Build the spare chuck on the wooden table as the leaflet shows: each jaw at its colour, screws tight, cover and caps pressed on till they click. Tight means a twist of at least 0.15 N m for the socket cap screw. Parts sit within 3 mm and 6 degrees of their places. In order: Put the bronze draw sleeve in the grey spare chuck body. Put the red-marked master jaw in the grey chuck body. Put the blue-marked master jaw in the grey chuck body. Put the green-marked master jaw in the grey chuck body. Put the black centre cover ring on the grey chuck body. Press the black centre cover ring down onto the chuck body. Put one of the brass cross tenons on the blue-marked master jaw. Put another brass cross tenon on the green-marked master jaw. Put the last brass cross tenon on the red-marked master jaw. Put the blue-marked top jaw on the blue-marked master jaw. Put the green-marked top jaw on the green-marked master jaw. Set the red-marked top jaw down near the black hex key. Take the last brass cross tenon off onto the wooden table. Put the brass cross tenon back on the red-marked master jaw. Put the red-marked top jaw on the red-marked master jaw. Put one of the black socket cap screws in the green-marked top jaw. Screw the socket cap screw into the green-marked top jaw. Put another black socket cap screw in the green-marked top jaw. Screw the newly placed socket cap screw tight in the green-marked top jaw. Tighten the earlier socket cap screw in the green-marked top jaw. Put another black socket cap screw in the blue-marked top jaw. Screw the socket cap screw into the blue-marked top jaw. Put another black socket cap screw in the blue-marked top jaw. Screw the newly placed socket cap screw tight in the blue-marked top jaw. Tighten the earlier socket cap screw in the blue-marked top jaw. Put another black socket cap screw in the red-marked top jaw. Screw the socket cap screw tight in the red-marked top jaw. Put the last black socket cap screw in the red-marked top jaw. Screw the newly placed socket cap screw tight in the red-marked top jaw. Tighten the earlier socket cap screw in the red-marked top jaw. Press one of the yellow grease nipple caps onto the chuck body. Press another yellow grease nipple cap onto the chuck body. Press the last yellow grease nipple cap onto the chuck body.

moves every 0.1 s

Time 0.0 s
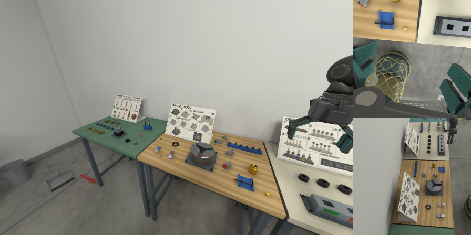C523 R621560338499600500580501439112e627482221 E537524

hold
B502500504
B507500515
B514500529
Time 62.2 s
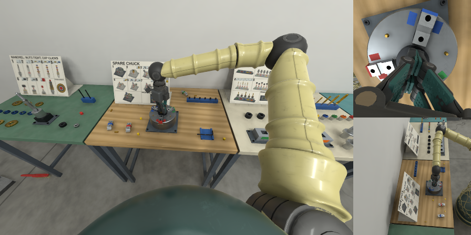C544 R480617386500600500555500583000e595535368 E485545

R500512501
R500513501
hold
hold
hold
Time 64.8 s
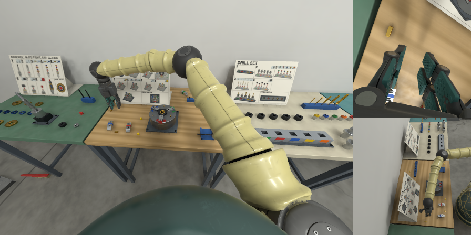C545 R400624407500600499599500515032e508545369 E485545

R462516510501513500500e456522486
R473514507502509500500
R485512504502506501500
R495506502
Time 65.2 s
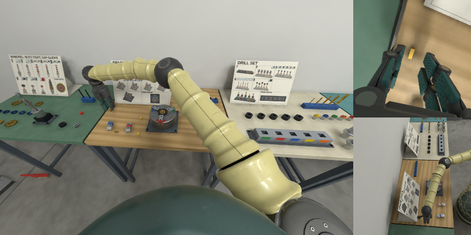C545 R385631410501600500600499498035e494553365 E485545

hold
hold
R500500500500500500500
hold
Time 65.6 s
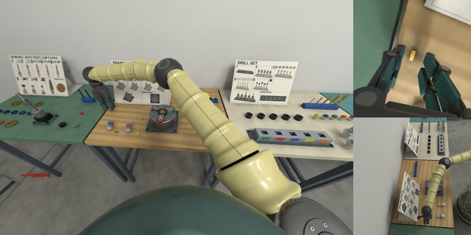C545 R385632411500600500600500497035e493553365 E485545

R500500500500500500493
R499502501
R499505502500500500489
R499510503500499500500
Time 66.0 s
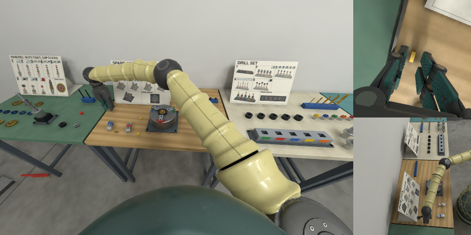C545 R385633411500600500600500497021e493554364 E485545

R499511503
R499509502
R500505501
hold
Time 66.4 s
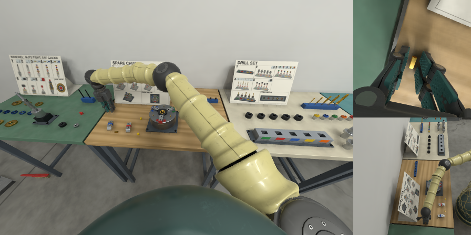C545 R384637412500600500600500498022e492556364 E485545

hold
R500500500500500500478
hold
hold
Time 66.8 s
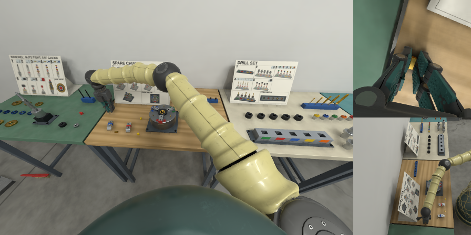C545 R384637412500600500600500498007e492556364 E485545

hold
hold
hold
R501496499
R502490499500501500500
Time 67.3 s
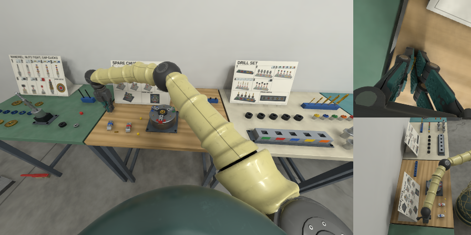C545 R385636412500600500600500498007e492556364 E485545

R507481498500503500500e511489503
R514475497500504500500e520483506
R526475495500506500500
R537478492499508500500
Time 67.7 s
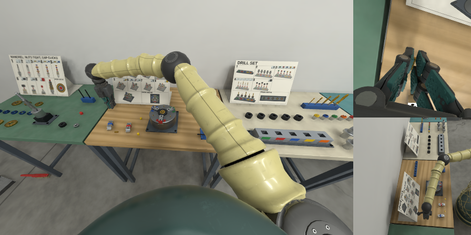C545 R393626410500600501599500490007e501548367 E485545

R544483490499509500500e548474512
R548486490499509500500e551475510
R549489490499509500500e550475507
R550489490499509499500e549478505
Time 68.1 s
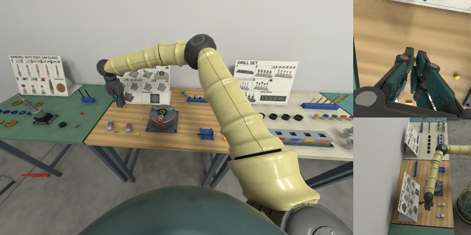C545 R414620406499600501597501476007e522536371 E485545

R549489489499509499500e548480503
R549489490499509499500e547481500
R549489490499509499500e547482498
R549489489499509499500e547483496
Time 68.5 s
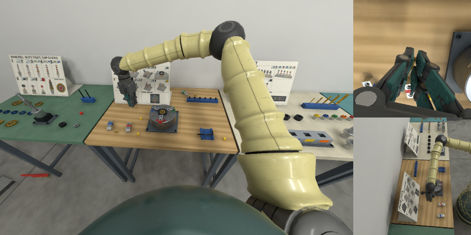C545 R432616402500600501594501465007e544527371 E485545

R549489489499509500500e547483494
R549490489499509500500e547485492
R550492490499509499500e547487491
R549495490499509499500e545490491
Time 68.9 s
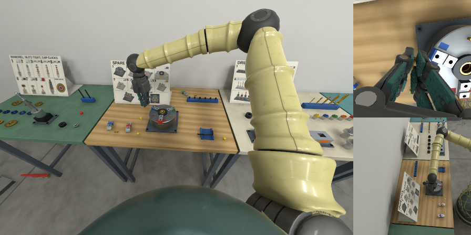C545 R456612397499600501587501451007e565520368 E485545

R542499491499507499500e538494492
R532503493499506499500e528497493
R519506496e516500496
R508505499e507501499
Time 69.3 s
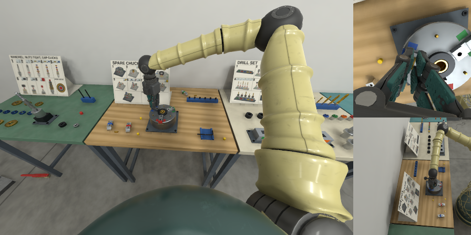C545 R468613394500600500584500445007e578518365 E485545

R503503500500501499500
hold
R500500499
hold
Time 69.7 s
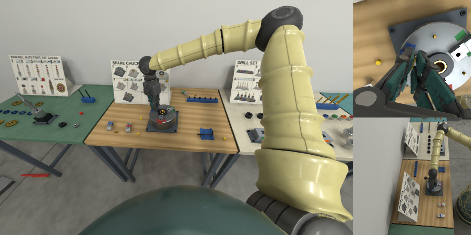C545 R469614394500600500583500445007e578518365 E485545

hold
R500502500
R500504499501500501500
R500505499
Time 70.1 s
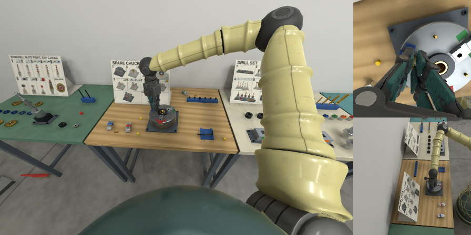C545 R469615394500600501583501445007e578518365 E485545

R500504500
R499502500
hold
R498501501
hold
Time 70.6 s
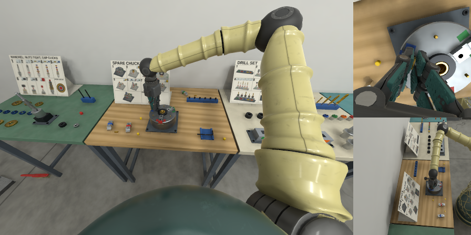C545 R468615394500600501583501445007e578518365 E485545

R498502501
hold
hold
R501501499
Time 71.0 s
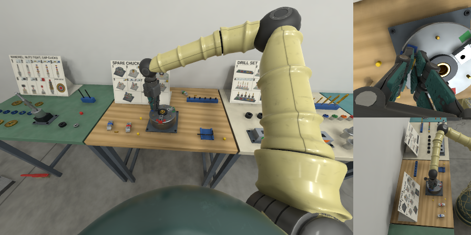C545 R468616394500600501583501445007e577519366 E485545

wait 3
R500500499
R500499499
hold
R500499500500500500510
